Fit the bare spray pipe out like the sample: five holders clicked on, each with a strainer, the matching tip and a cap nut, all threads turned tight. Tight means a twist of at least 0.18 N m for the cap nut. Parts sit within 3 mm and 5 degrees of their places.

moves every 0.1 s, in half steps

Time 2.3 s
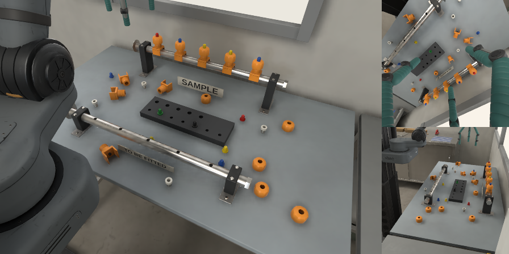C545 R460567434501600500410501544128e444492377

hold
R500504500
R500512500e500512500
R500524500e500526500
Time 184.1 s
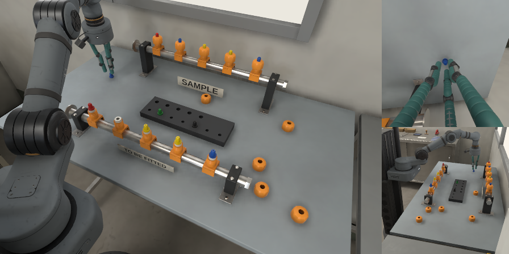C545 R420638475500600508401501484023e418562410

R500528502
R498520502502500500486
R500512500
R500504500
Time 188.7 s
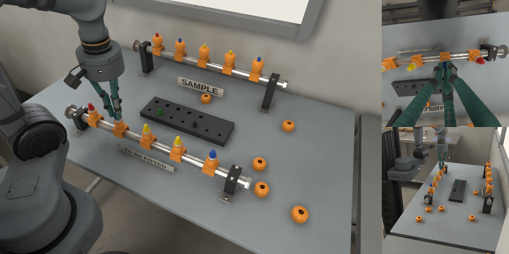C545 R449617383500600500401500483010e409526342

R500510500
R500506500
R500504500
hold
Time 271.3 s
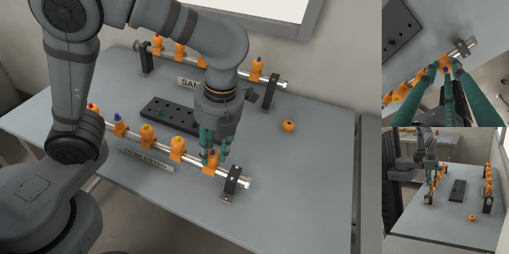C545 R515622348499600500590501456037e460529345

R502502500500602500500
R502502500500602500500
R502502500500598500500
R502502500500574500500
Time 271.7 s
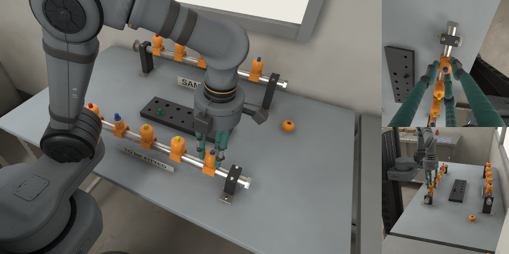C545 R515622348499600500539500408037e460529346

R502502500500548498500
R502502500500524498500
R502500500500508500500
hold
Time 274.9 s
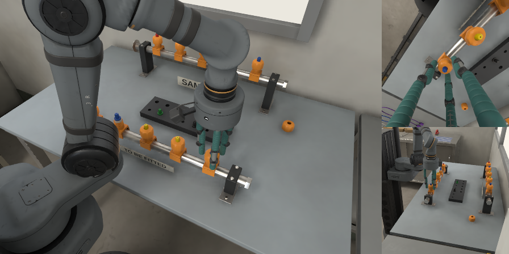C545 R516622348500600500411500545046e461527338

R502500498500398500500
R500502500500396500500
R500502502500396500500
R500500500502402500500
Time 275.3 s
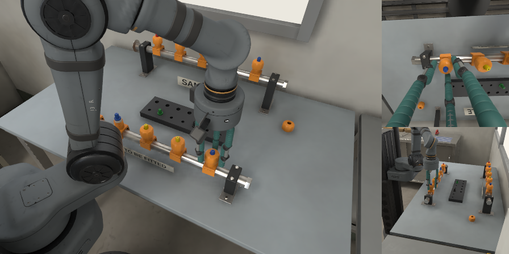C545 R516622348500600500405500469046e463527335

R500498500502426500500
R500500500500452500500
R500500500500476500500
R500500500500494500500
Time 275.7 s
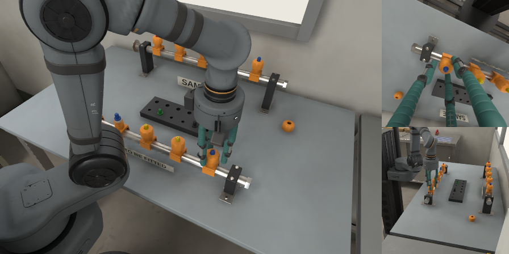C545 R516622348500600500419500441046e463526333

hold
R500500500500502500487
hold
R500500500500500500500
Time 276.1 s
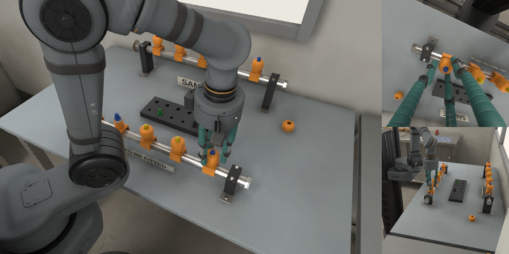C545 R516622348500600500419500441039e463526333

hold
hold
hold
R502500500500504500500
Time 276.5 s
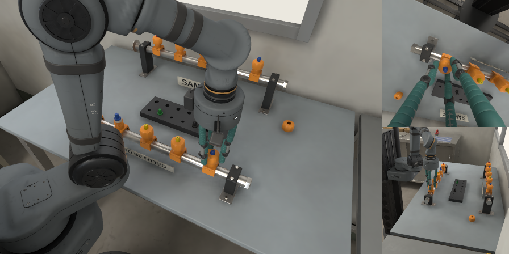C545 R516622348500600500419500441036e463526333

R502500500500522500500
R502500500500546500500
R502500500500574500500
R502500500500594500500
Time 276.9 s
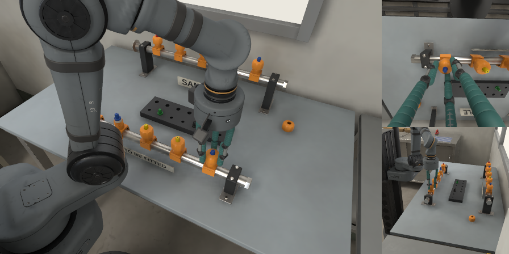C545 R516622348500600500402500481036e463527334

R502500500500604500500
R502500500500606500500
R502500500500606500500
R502500500500604500500
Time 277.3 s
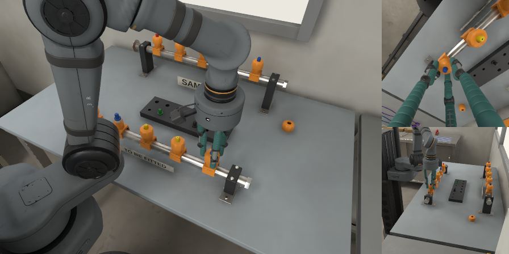C545 R516622348499600500419500558036e462527338

R502500500500604500500
R502500500500606498500
R502500500500606498500
R502500500500606500500
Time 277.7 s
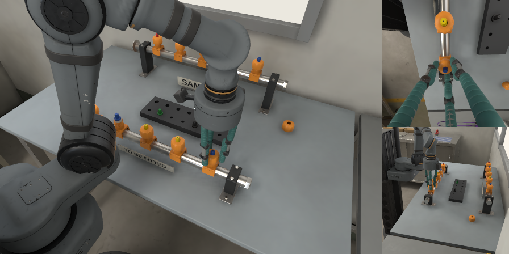C545 R515622348499600500486500599036e461527340

R502500500500604500500
R502500500500606498500
R502500500500606498500
R502500500500606498500
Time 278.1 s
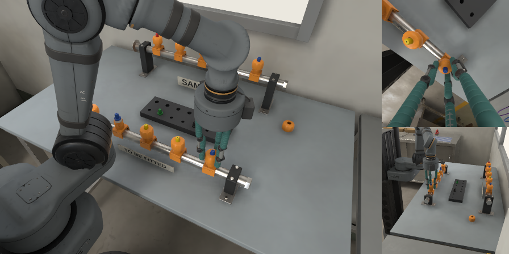C545 R515622348499600500562500578036e461528342

R502500500500604498500
R502500500500606500500
R502500500500606500500
R502500500500604498500
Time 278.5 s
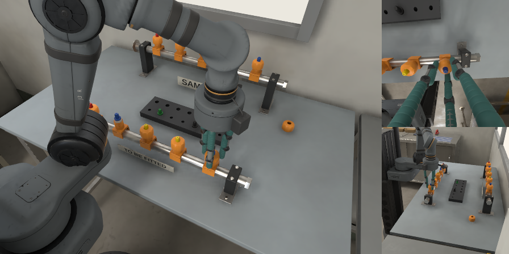C545 R515622348499600500600501509036e461529344

R502500500500604498500
R502500500500600500500
R502502502500580500500
R502502502500554500500
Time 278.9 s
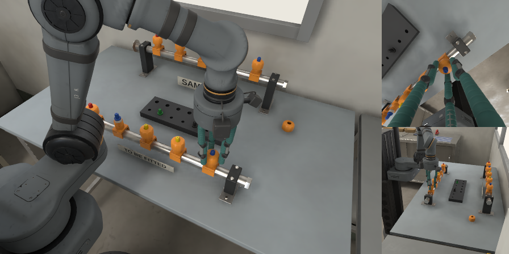C545 R515622348500600500586500449036e460529345

R502502500500532500500
hold
hold
R502502500500506500511
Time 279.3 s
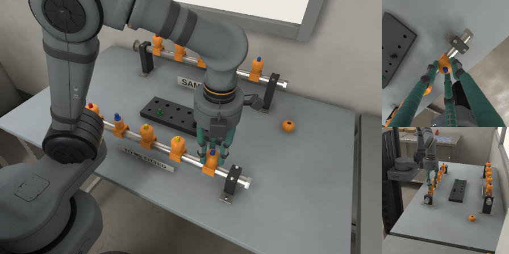C545 R515622348500600500582500443036e460529345

hold
hold
hold
R500500502
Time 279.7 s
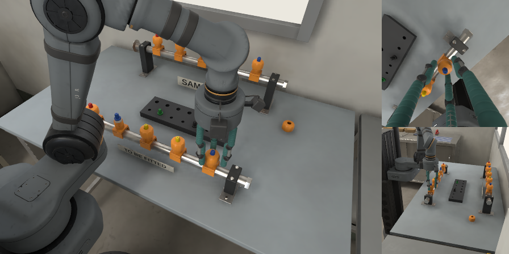C545 R516623348500600500581500441048e460529345

hold
R498498500
R498492500
R500480502
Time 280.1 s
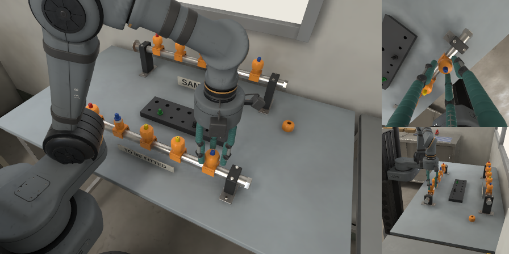C545 R516621348500600500581500441048e460529345

R505458509
R509442517
R515446532
R520460539
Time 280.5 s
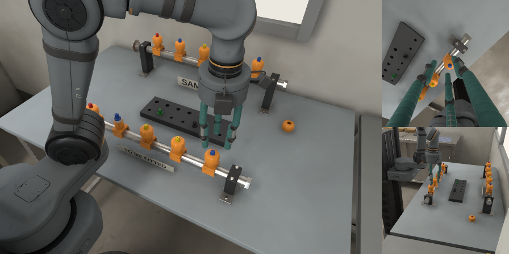C545 R518610353500600500581500441048e459529346

R517478532
R509492519
R503498510
hold
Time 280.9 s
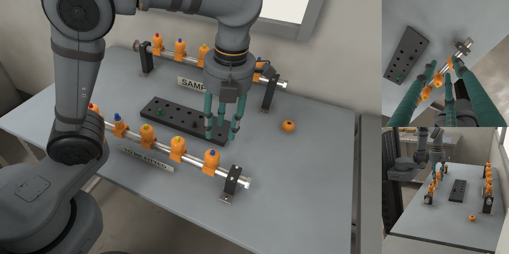C545 R520608357500600500581500441048e462530347

hold
hold
hold
B500493500
B500480500
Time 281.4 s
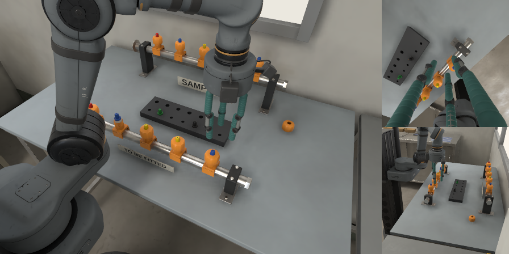C545 R521608356500600500581500441048e463530347

B500466500
B499455499
B499446499
B499441499
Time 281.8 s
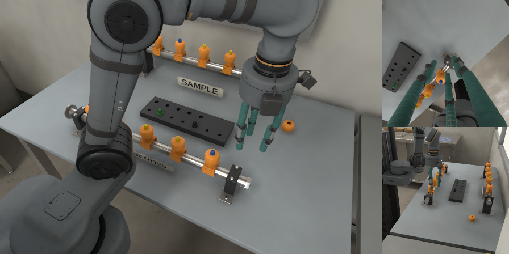C545 R541608346500600500581500441048e480530338

B499440499
B499443500
B499448500
B500458499
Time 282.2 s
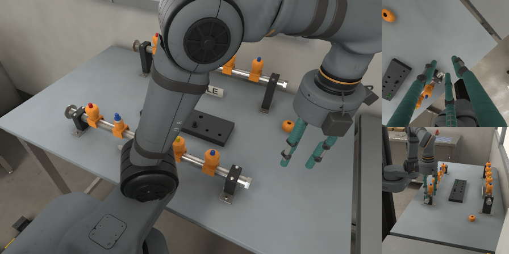C545 R563608335500600500580500441048e503530326

B499469499
B499482500
hold
hold
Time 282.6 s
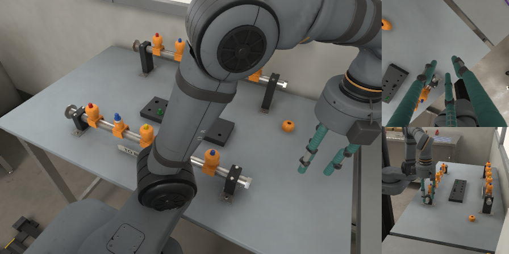C545 R569608332500600500580500441048e511530322

R499510508500494500500 B500500500
R504524514500486500503
R513546534500466500500
R517562556500446498500
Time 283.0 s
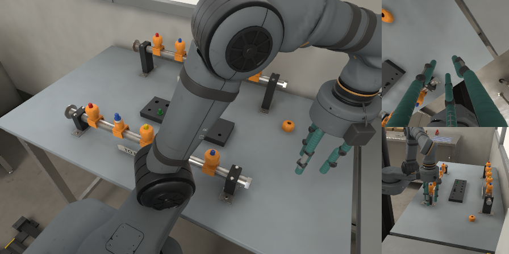C545 R571615337499600500590501457051e514531324

R519562574502432498500
R523550581502424498500
R527530585501420496500
R526512587501416496500
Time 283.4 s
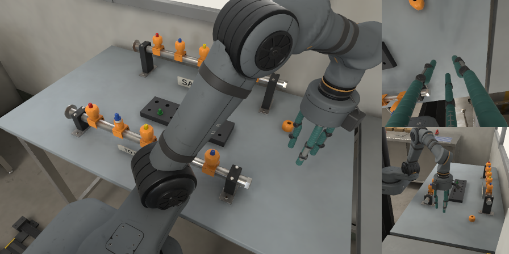C545 R576625355500600500599500514051e522536332

R526502589504416497500
R528500587504416497500
R528500587501416496500
R526500589501416496500
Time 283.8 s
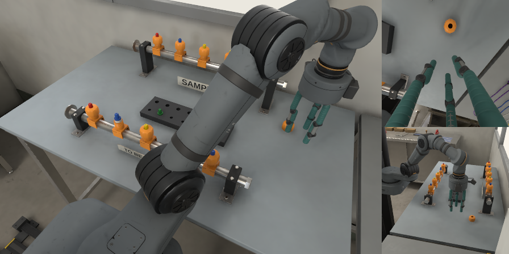C545 R582625374501600500570499571051e531543341

R524500587502418498500
R525500581502422498500
R523506569504434497500
R517514556504448497500
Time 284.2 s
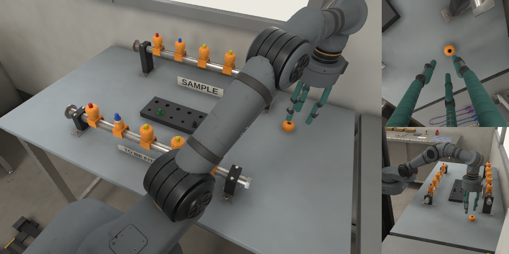C545 R587626391502600502523498597051e540555351

R512526537502466498500
R507534521502482498500
R505526509502492498500
R503514504
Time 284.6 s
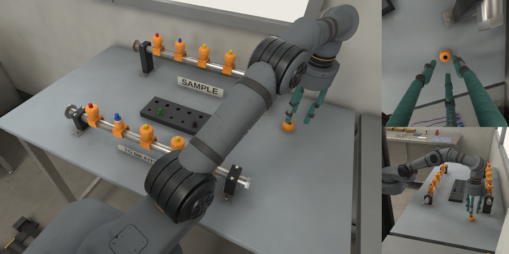C545 R588632395503600502510498599051e542561354

hold
hold
hold
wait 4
R494504503
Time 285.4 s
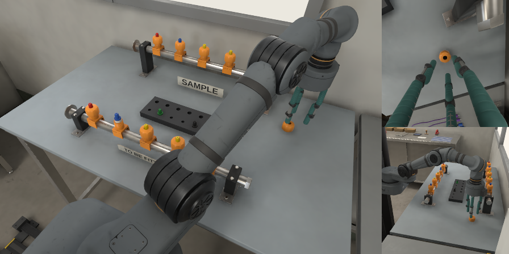C545 R588632395503600502510497599051e542561354

R491510507
R490520512
R492530511
R495536507
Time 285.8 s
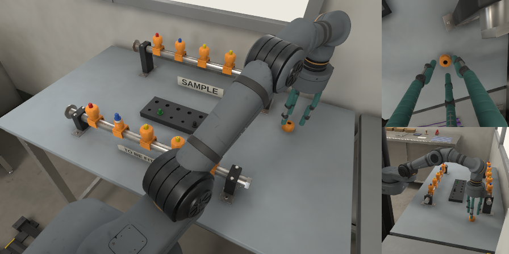C545 R586637397503600502510498599051e541561356

R498536502
R500530500
R500524500500500500482
R500514502
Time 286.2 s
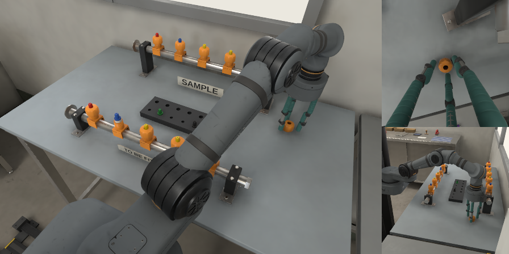C545 R586643397503600502510498599049e541562357

R500508502
hold
hold
R500490500
